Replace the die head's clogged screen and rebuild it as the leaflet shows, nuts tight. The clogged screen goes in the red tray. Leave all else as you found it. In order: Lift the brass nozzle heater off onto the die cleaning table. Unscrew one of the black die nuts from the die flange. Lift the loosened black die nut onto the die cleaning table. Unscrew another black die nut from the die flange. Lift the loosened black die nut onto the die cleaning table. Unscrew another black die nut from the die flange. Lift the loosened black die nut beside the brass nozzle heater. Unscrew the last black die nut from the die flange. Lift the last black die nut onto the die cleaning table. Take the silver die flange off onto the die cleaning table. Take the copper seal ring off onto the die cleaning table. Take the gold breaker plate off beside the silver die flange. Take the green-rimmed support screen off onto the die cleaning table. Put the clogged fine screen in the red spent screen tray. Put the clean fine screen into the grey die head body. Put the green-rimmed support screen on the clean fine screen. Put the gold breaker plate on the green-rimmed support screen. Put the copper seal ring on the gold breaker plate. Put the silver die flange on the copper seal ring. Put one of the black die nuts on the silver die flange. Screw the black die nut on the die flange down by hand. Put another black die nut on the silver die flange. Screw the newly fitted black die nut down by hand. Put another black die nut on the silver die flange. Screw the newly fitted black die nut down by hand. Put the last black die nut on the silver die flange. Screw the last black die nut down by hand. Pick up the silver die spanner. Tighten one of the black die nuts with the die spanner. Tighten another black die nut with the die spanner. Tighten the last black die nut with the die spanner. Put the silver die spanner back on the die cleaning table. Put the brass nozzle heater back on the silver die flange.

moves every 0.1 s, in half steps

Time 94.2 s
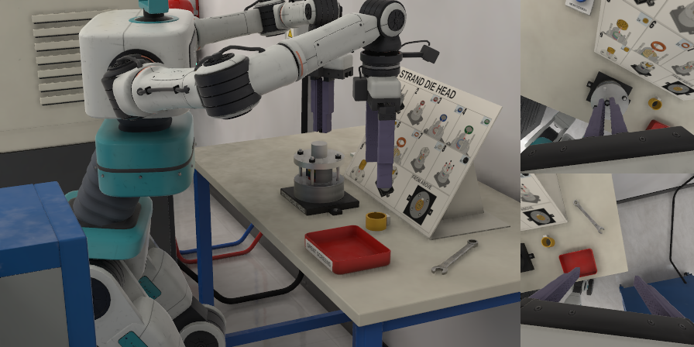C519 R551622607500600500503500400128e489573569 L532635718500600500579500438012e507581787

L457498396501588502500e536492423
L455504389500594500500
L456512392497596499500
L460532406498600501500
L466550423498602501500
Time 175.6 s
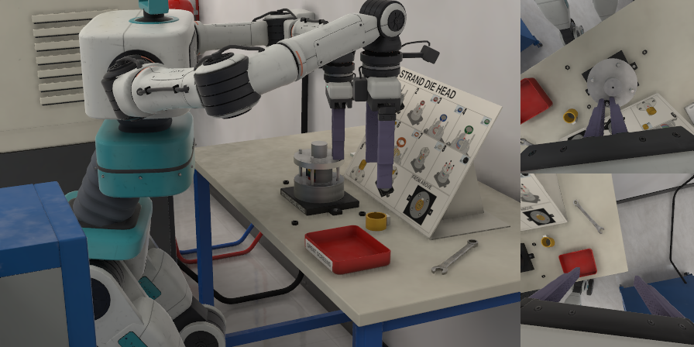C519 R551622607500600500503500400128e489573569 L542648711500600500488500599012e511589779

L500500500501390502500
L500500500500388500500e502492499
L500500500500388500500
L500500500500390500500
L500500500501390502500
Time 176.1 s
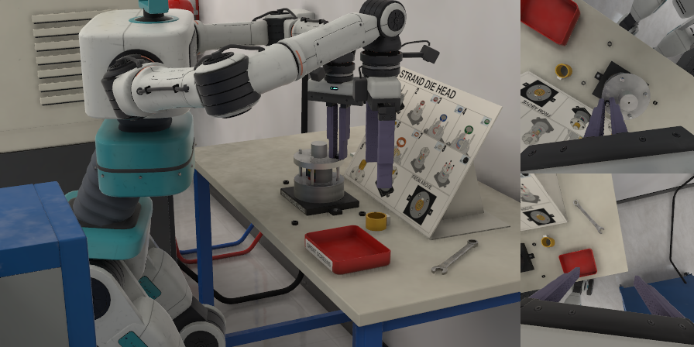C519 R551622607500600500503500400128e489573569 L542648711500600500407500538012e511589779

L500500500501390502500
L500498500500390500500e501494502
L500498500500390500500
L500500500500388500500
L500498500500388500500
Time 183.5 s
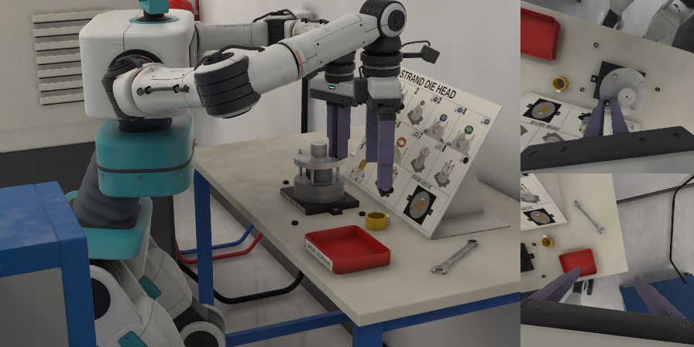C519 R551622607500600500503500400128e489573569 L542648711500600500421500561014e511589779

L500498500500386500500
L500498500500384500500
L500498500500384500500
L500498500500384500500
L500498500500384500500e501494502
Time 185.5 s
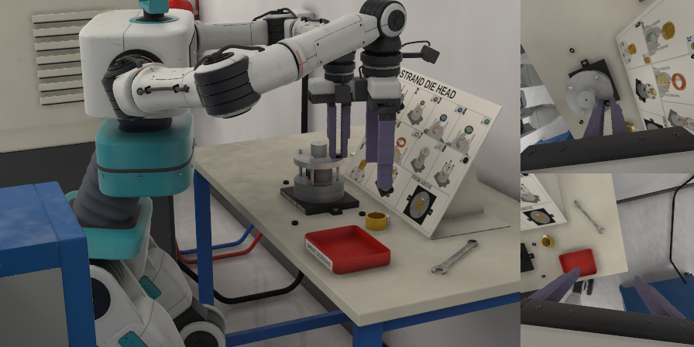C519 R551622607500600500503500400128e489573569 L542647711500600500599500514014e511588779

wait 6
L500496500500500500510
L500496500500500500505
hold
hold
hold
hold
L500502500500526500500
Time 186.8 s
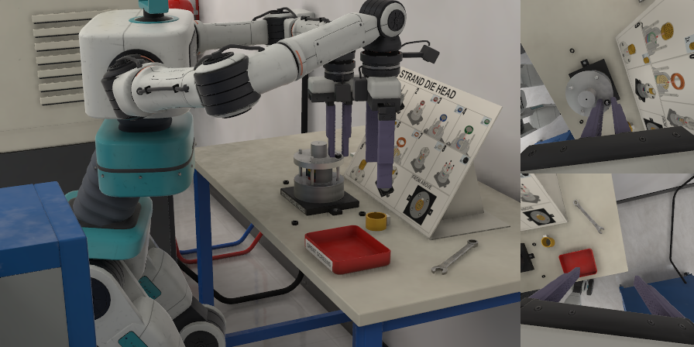C519 R551622607500600500503500400128e489573569 L542647711500600500599500514019e511588779

L500502500500574500500
L498502501500604500500
L500500500500614500500e501498502
L500500500500616500500
L500500500500616500500
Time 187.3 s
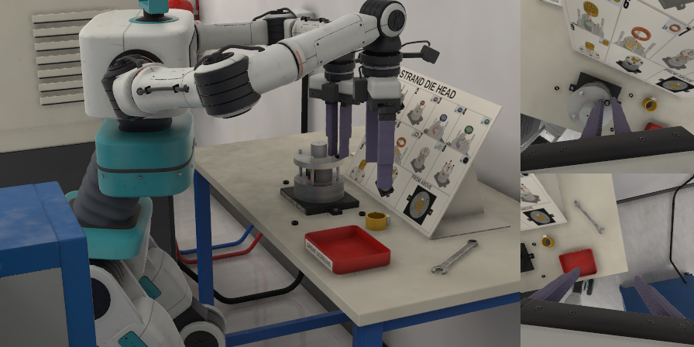C519 R551622607500600500503500400128e489573569 L542647711500600500571500430019e511588779

L500500500500616500500
L500500500500616500500e501498497
L500500500500614500500
L500500500500614500500
L500500500502616499500e501498497
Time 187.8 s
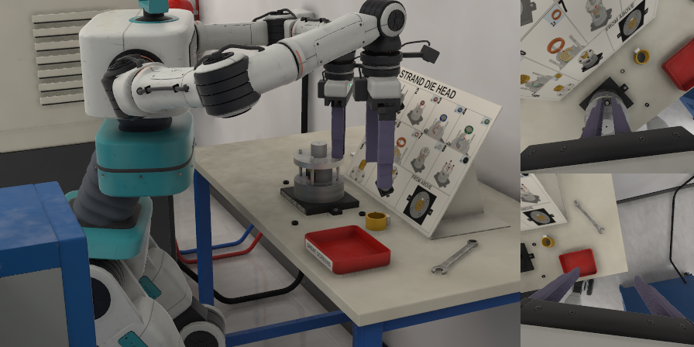C519 R551622607500600500503500400128e489573569 L542647711500600500470500405019e511589779

L500500500500616500500
L499500498500616500500
L500500500500616500500e501496502
L500500500500616500500
L500500500500614500500
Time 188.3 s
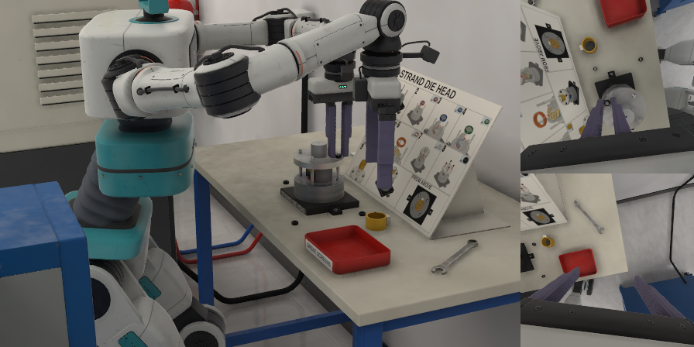C519 R551622607500600500503500400128e489573569 L542647711500600500401500485019e511588779

L500500500499614498500
L500500500499616498500e501494502
L500500500500616500500
L500500500500616500500
L500500500500616500500
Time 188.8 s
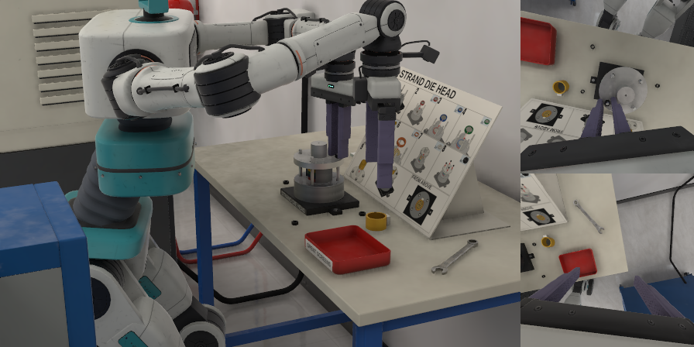C519 R551622607500600500503500400128e489573569 L542647711500600500443500582019e511589779

L500500500500616500500
L500500500500614500500e502494499
L500500500500614500500
L500500500500616500500
L500500500500616500500
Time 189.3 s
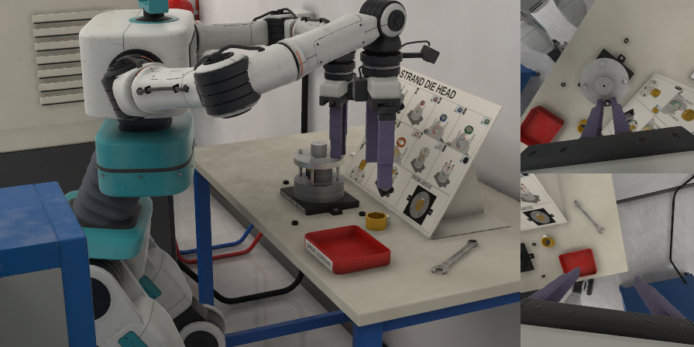C519 R551622607500600500503500400128e489573569 L542647711500600500547500588019e511589779

L500500500500590500500
L500500500500542500500
hold
hold
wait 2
L500502500
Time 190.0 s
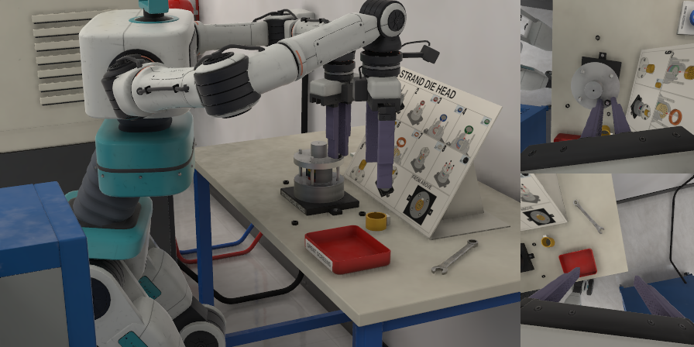C519 R551622607500600500503500400128e489573569 L542647711500600500578500562019e511589779

hold
hold
hold
L500500500498500501481
hold
hold
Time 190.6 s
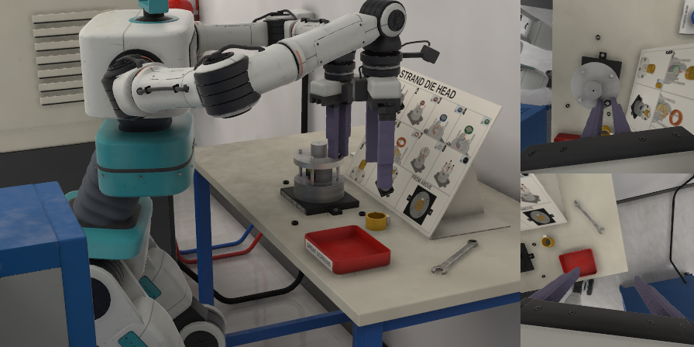C519 R551622607500600500503500400128e489573569 L542647711500600500578500562014e511589779

hold
hold
hold
L500500500500474500500e501490502
L500500500500428500500
L500500500500396500500
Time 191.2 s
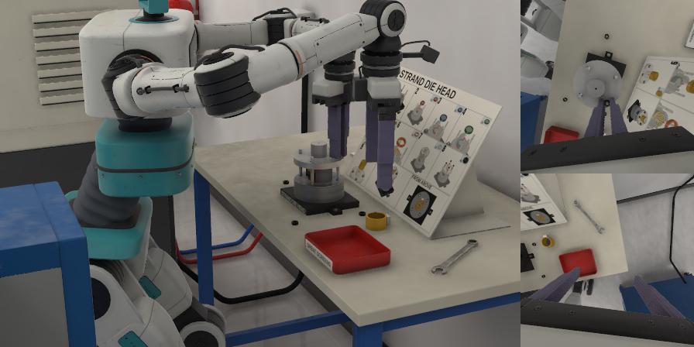C519 R551622607500600500503500400128e489573569 L542647711500600500560500580012e511588779

L500500500500386500500
L500500500500384500500
L500500500500384500500e501498497
L500500500500384500500
L500500500500384500500
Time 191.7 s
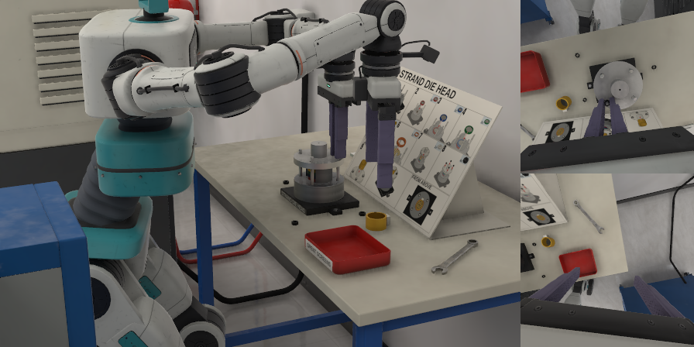C519 R551622607500600500503500400128e489573569 L542647711500600500455500589012e511589779

L500500500500384500500e503494497
L500500500500386500500
L500500500500386500500
L500500500500384500500
L500500500500384500500
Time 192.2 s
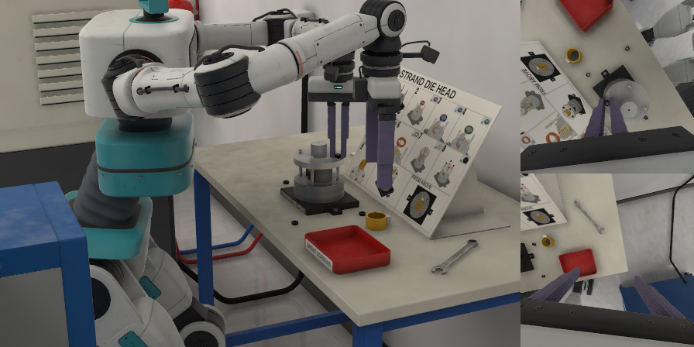C519 R551622607500600500503500400128e489573569 L542647711501600500400501500012e511589779

L500500500500384500500e502494499
L500500500500384500500
L500500500500384500500
L500500500498386501500
L500500500498386501500e502496499
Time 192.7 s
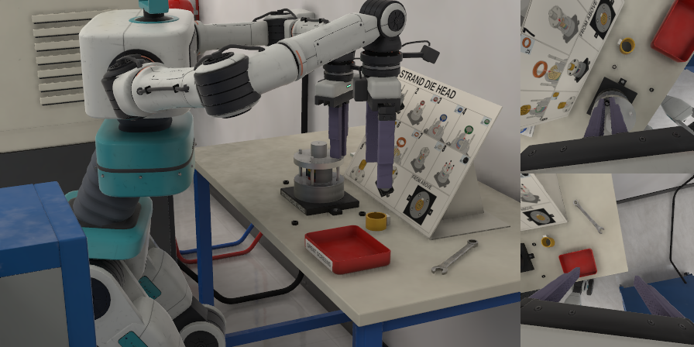C519 R551622607500600500503500400128e489573569 L542647711500600500455500411012e511589779

L500500500500384500500
L500500500500384500500
L500500500500384500500
L500500500500384500500
L500500500498384501500e499496504
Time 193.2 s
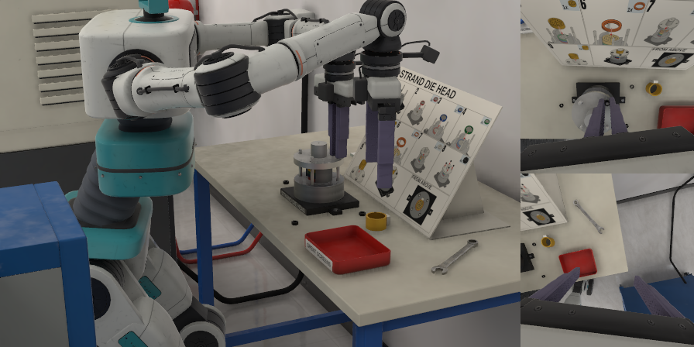C519 R551622607500600500503500400128e489573569 L542647711500600500560500420012e511589779

L500500500498384501500
L500500500500384500500
L500500500500386500500
L500500500500412500500
L500500500500458500500
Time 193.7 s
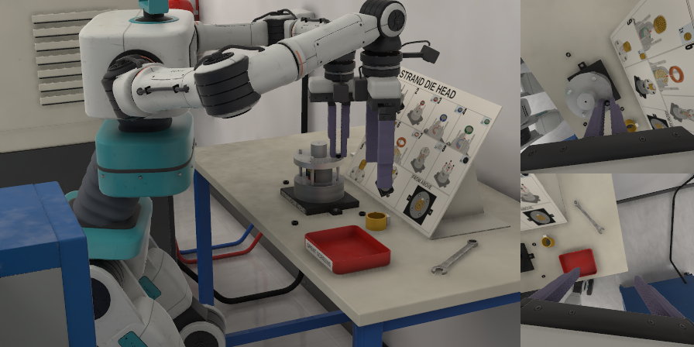C519 R551622607500600500503500400128e489573569 L542647711500600500600500510012e511589779

hold
hold
L500500500500500500510
L500500500500500500507
hold
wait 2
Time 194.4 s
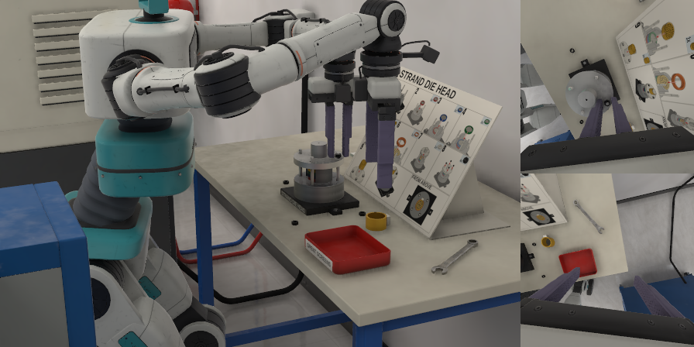C519 R551622607500600500503500400128e489573569 L542647711500600500599500514019e511589779

hold
L500500500500508500500
L500500500500548500500e501492502
L500500500500592500500
L500500500500612500500
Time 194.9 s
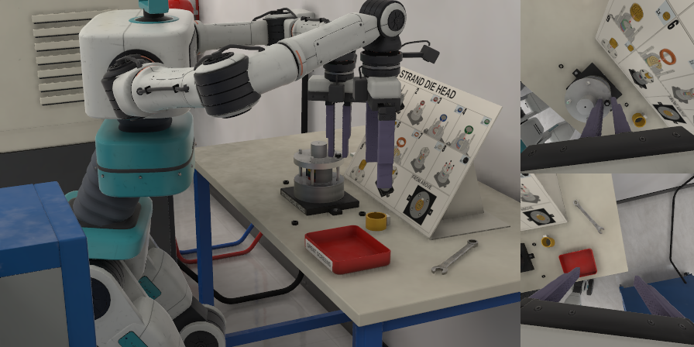C519 R551622607500600500503500400128e489573569 L542647711500600500595500467019e511588779

L500500500500616500500
L500500500500616500500e501496502
L500500500500616500500
L500500500500616500500
L500500500500616500500
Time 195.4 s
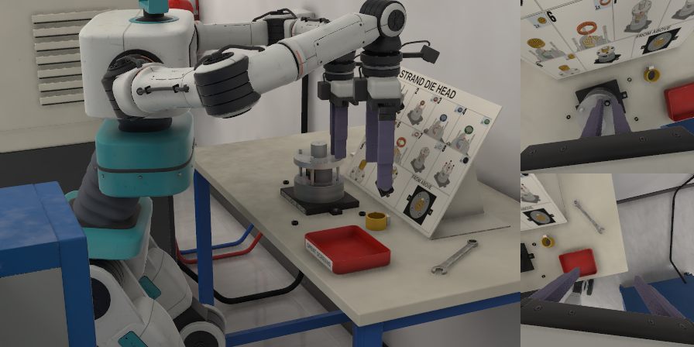C519 R551622607500600500503500400128e489573569 L542647711500600500513500401019e511589779

L500500500500614500500
L500500500500614500500e502494499
L500500500500616500500
L500500500500616500500
L500500500502616499500
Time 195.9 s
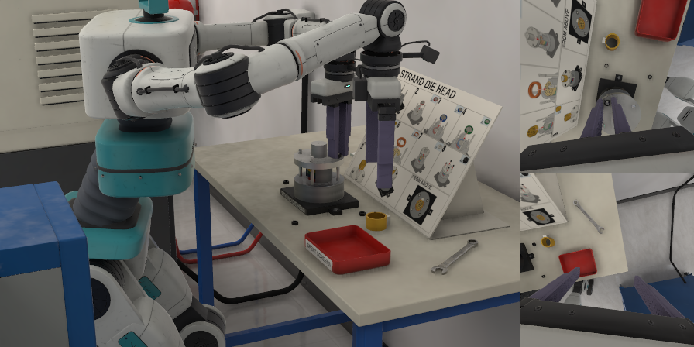C519 R551622607500600500503500400128e489573569 L542647711500600500417500444019e511589779

L500500500499616498500e502494499
L500500500500616500500
L500500500500614500500
L500500500500614500500
L500500500500616500500
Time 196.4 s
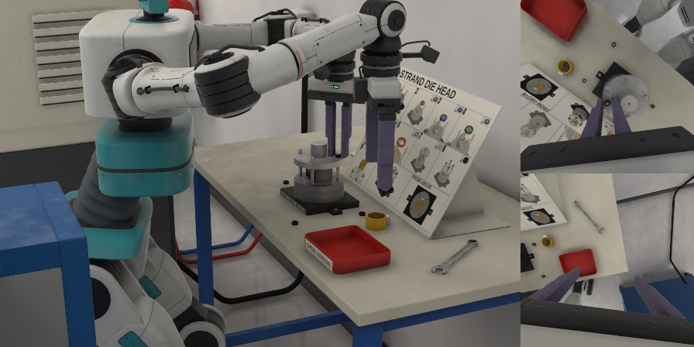C519 R551622607500600500503500400128e489573569 L542647711500600500413500549019e511589779

L500500500500616500500e499496504
L500500500499616498500
L500500500499616498500
L500500500500616500500
L500500500500614500500e501496502
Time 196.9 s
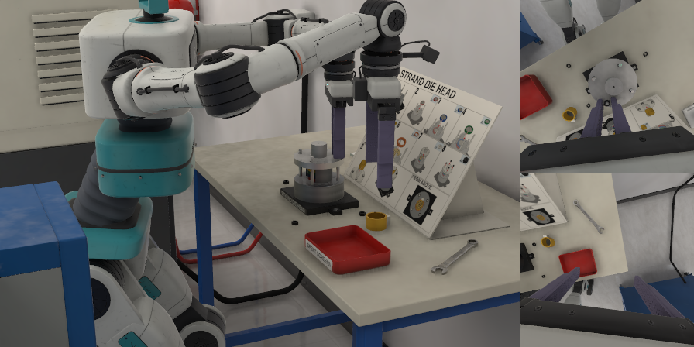C519 R551622607500600500503500400128e489573569 L542647711500600500505500600019e511589779

L500500500500614500500
L500500500500616500500
L500500500500608500500
L500500500500566500500
L500500500500522500500
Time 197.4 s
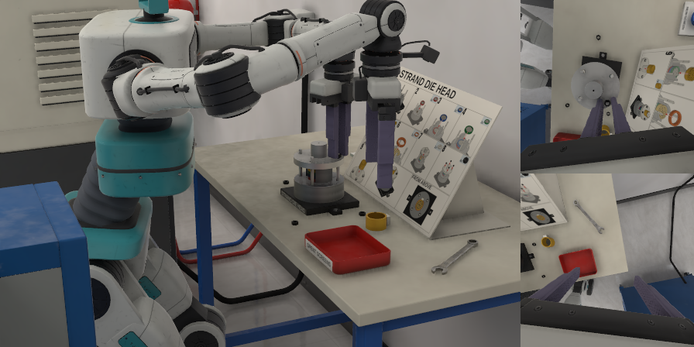C519 R551622607500600500503500400128e489573569 L542647711500600500578500562019e511589779

hold
L500500500500500500500
hold
L500500500500500500481
hold
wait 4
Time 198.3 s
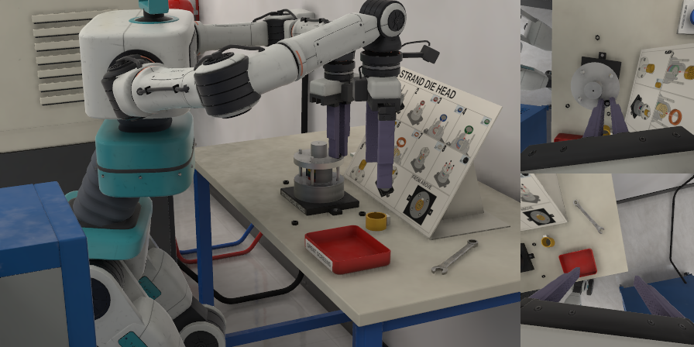C519 R551622607500600500503500400128e489573569 L542647711500600500579500562014e511589779

L500500500500492500500
L500500500500450500500e502492499
L500500500500406500500
L500500500500388500500
L500500500500386500500
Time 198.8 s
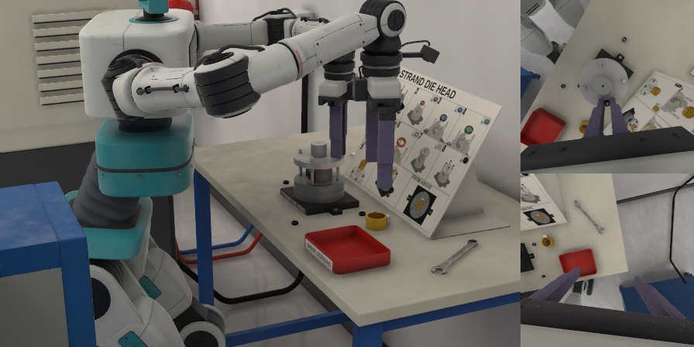C519 R551622607500600500503500400128e489573569 L542647711500600500530500595014e511589779

L500500500500386500500
L500500500500384500500e502494499
L500500500500384500500
L500500500500384500500
L500500500500384500500
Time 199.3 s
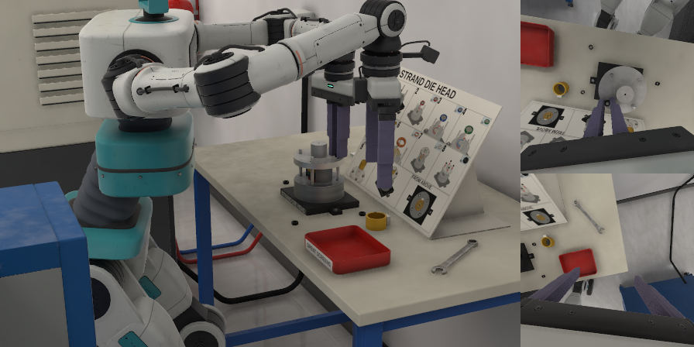C519 R551622607500600500503500400128e489573569 L542647711500600500428500570014e511589779

L500500500500386500500e502496499
L500500500500386500500
L500500500500384500500
L500500500500384500500
L500500500500384500500e502496499
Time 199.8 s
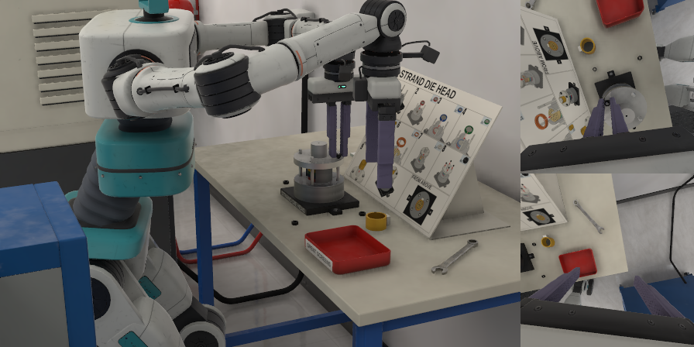C519 R551622607500600500503500400128e489573569 L542647711500600500405500468014e511589779

L500500500500384500500
L500500500500384500500
L500500500500384500500
L500500500500386500500e501496502
L500500500500386500500
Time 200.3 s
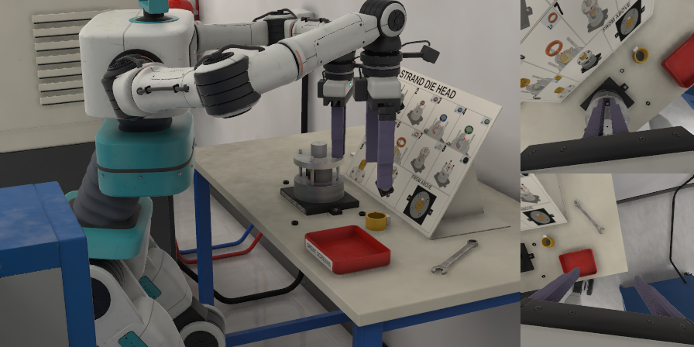C519 R551622607500600500503500400128e489573569 L542647711500600500487500401014e511588779

L500500500500384500500
L500500500500384500500
L500500500500384500500e499498504
L500500500500384500500
L500500500500384500500
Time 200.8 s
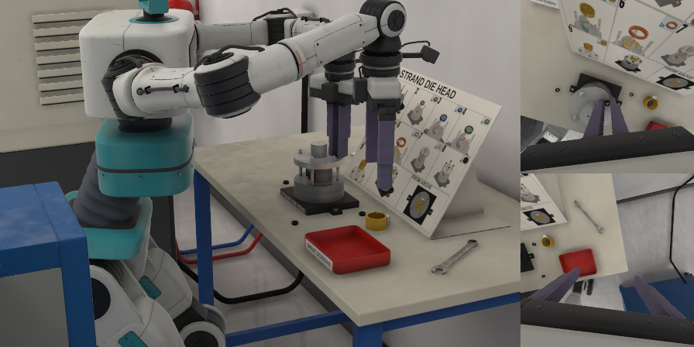C519 R551622607500600500503500400128e489573569 L542647711500600500583500444014e511588779

L500500500500384500500e501498502
L500500500500394500500
L500500500500434500500
hold
hold
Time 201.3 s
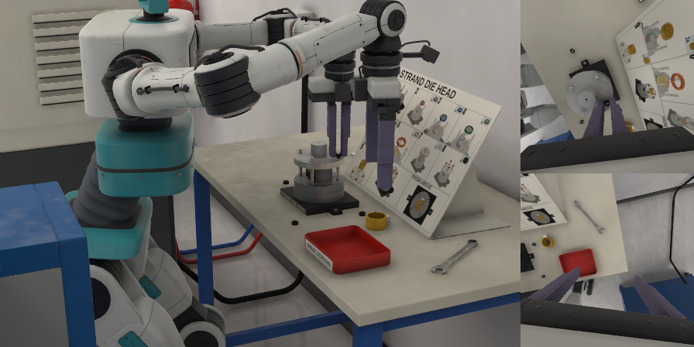C519 R551622607500600500503500400128e489573569 L542647711500600500599500514014e511588779

L500500500500500500500
hold
L500500500500500500510
L500500500500500500505
hold
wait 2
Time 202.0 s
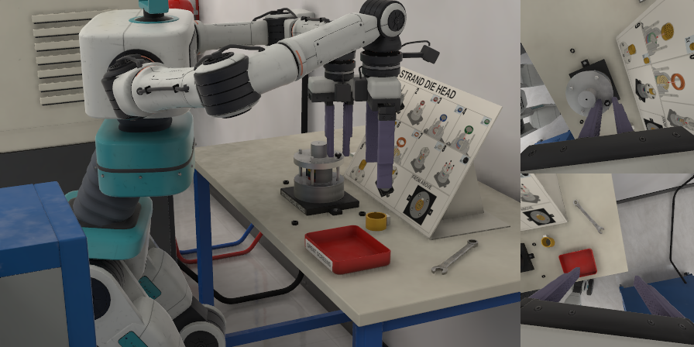C519 R551622607500600500503500400128e489573569 L542647711500600500599500514024e511588779

hold
L500500500500508500500
L500500500500548500500
L500500500500590500500
L499500498500608500500e502496499
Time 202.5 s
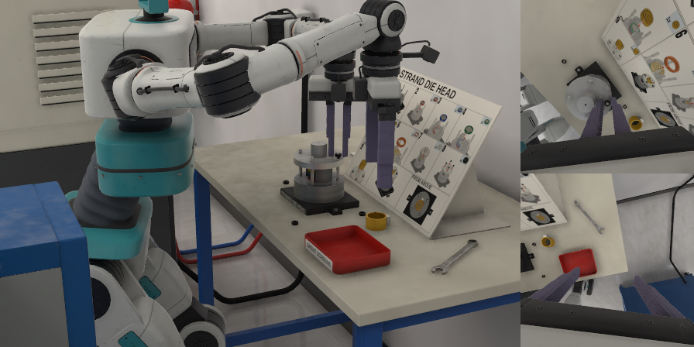C519 R551622607500600500503500400128e489573569 L542647711500600500598500479019e511589779

L499500498500612500500
L500498500500612500500
L500500500500612500500
L500500500500612500500e501498502
L500500500500610500500
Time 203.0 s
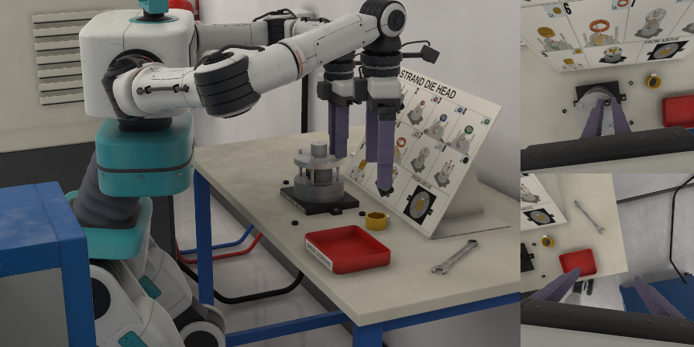C519 R551622607500600500503500400128e489573569 L542647711500600500528500404019e511588779

L500500500500610500500
L500500500500612500500e501498502
L500500500500612500500
L500500500500612500500
L500500500500612500500
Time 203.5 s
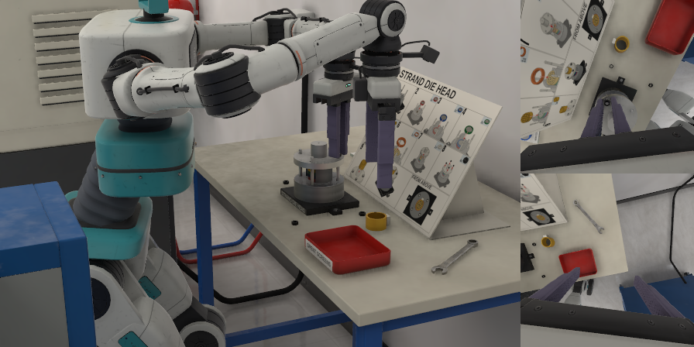C519 R551622607500600500503500400128e489573569 L542647711500600500429500429019e511589779

L500500500500612500500e501496502
L500500500500612500500
L502500499499612498500
L500500500499612498500
L500500500500610500500e501496502
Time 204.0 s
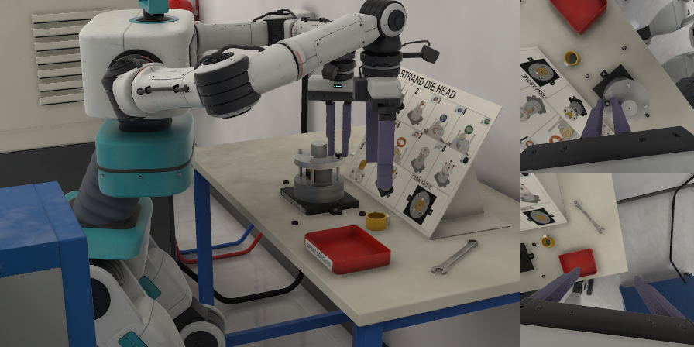C519 R551622607500600500503500400128e489573569 L542647711500600500404500528019e511589779

L500500500502610499500
L500500500500612500500
L500500500500612500500
L501500502500604500500e501496502
L500500500500564500500
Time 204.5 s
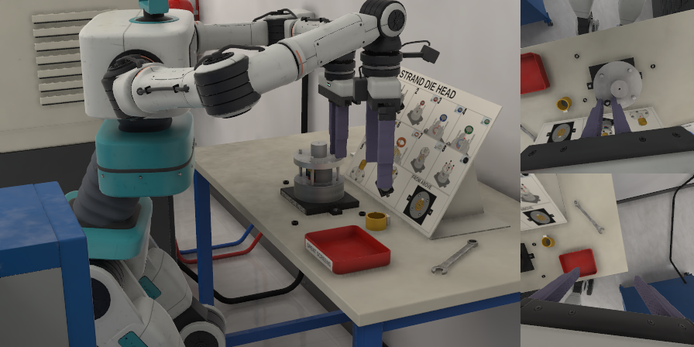C519 R551622607500600500503500400128e489573569 L542647711500600500476500597019e511588779

L500500500500522500500
hold
hold
L500500500500498500481
hold
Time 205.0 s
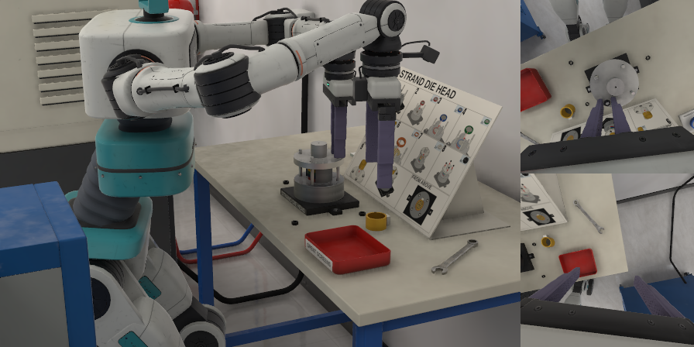C519 R551622607500600500503500400128e489573569 L542647711500600500486500599019e511588779

hold
hold
hold
hold
L500500500500494500500
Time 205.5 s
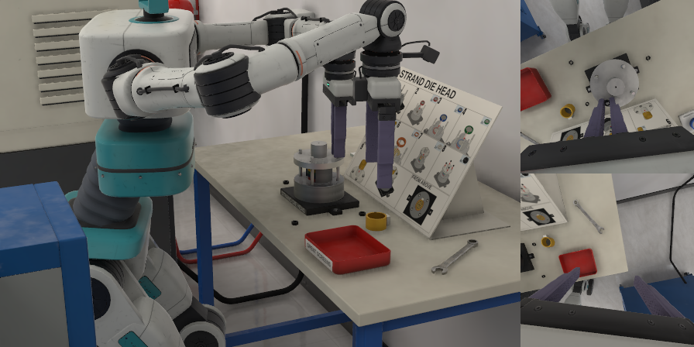C519 R551622607500600500503500400128e489573569 L542647711500600500485500599012e511588779

L500500500499454498500
L500500500499410498500
L500500500500392500500
L500500500500390500500e501496502
L500500500500388500500
